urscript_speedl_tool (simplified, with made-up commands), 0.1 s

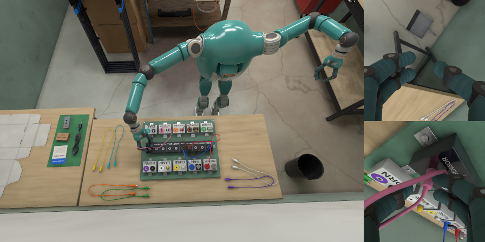R -219 1057 254, 30 81 -50, 54 29 79, 22, tips 0 -22 146, 12 17 147, -12 18 147. L 853 888 640, 0 94 -34, 54 -28 -80, 21, tips 0 19 146, 12 -18 147, -12 -18 147. Base. Camera 1951, -1 93 38, 100 1 0

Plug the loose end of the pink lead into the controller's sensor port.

right: speedl(in_tool([-0.005, -0.002, -0.035, 0.00, 0.00, 0.00]), a=5)
right: rq_move(210)
right: set_thumb([0.000, 0.014, 0.001])
right: set_index([0.000, 0.000, 0.000])
right: set_middle([0.000, 0.000, 0.000])
left: speedl(in_tool([0.000, 0.000, 0.000, 0.00, 0.00, 0.00]), a=5)
left: rq_move(213)
left: set_thumb([0.000, 0.000, 0.000])
left: set_index([0.000, 0.000, 0.000])
left: set_middle([0.000, 0.000, 0.000])
set_base([0.000, 0.000, 0.00])
